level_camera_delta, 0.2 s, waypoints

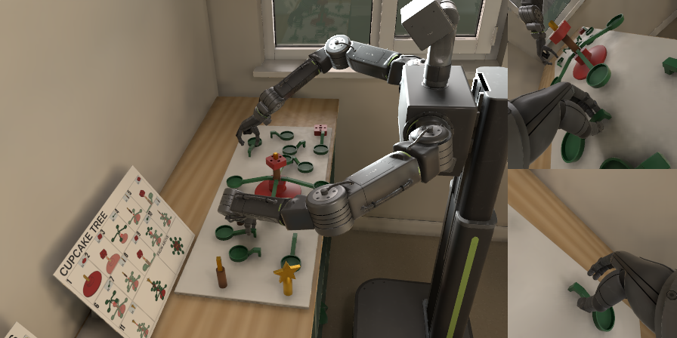R -89 921 1501, 0 100 0, -98 0 20, 41, tips 13 12 105, 20 66 106, 6 67 106, -8 34 55, -18 33 50. L -86 946 1042, 0 100 0, -20 0 -98, 15, tips 12 -24 105, 20 -51 106, 5 -52 106, -9 -34 56, -18 -33 50. Base. Camera 991, -4 57 82, 100 8 0

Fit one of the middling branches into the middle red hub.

R500500500499500500499t500501500i500498500m500498500r500500498l500500500 L500502500500499500485t500495500i500507500m500506500r500500500l500500500 B501499500
